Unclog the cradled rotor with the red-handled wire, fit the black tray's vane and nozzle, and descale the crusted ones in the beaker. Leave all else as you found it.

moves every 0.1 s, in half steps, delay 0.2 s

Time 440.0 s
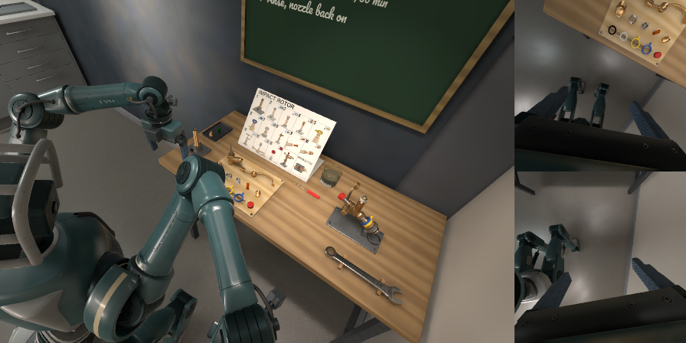C547 R505649267501600499592499461110e476597337 L439635393501600500592500460110e365595383

hold
R500496500 L500496500
R500488500e500488500 L500488500e500488500
R500474500e500472500 L500474500e500472500
R500464500e500462500 L500462500e500460500
R500454500e500458500 L500454500e501458498
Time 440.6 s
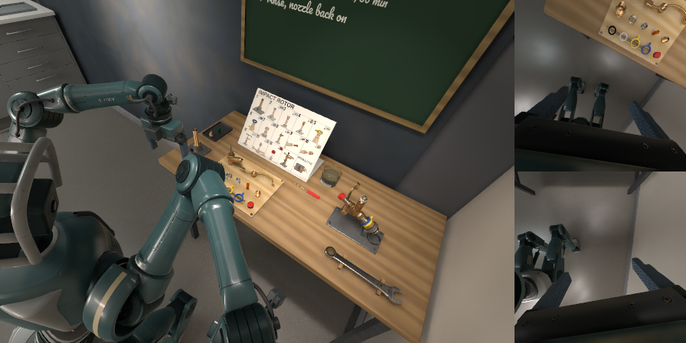C547 R505646267501600499592499461110e476594337 L439632393501600500592500460110e365592383

R500448500e498456499 L500448500e504458497
R500452500e498458499 L501454498e501458498
R500460500e500460500 L500460500e500460500
R500462500e500460500 L500460500e500460500
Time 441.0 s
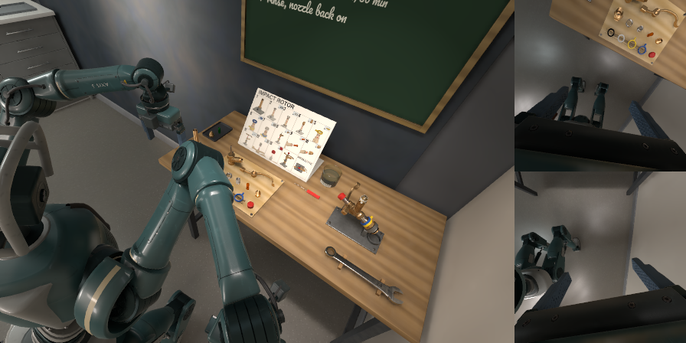C547 R505637267501600499592499461110e476587337 L439623393501600500592499460110e366585383

R500460500e500460500 L500458500e500460500
R500462500e500460500 L500462500e499460502
R500462500e502460501 L500462500e499460502
R500458500e500458500 L500458500e500458500
